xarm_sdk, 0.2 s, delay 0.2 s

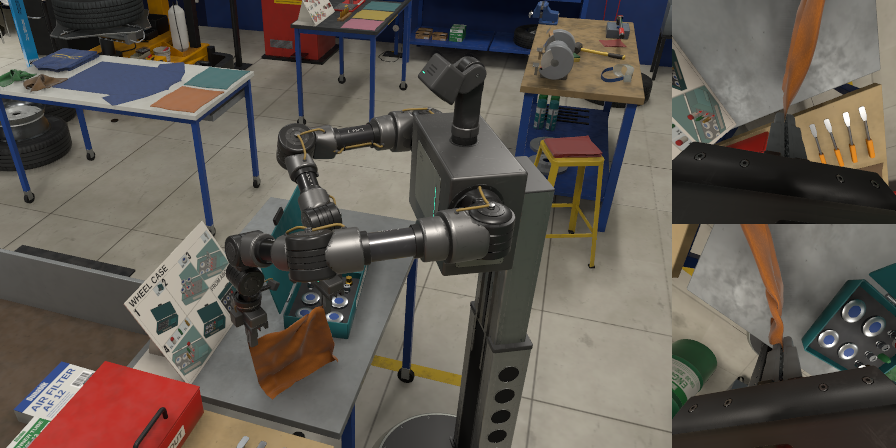R 397 11 1034, 0 0 -100, 44 -90 0, 2. L 599 109 1035, 0 -1 -100, -45 90 -1, 2. Base. Camera 530 1337 2168, -10 -83 -54, -99 13 -2
right.set_servo_cartesian([397.1, 11.3, 1034.1, -180.0, 0.0, 26.1])
right.set_gripper_position(15)
left.set_servo_cartesian([599.3, 109.2, 1034.7, -179.6, -0.1, -153.6])
left.set_gripper_position(18)
base.move(0.0, 0.0, 0.0)

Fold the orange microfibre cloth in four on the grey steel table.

right.set_servo_cartesian([410.5, -16.5, 1003.0, -180.0, -0.1, 26.1])
right.set_gripper_position(23)
left.set_servo_cartesian([612.3, 82.2, 1004.2, -179.5, 0.1, -153.5])
left.set_gripper_position(20)
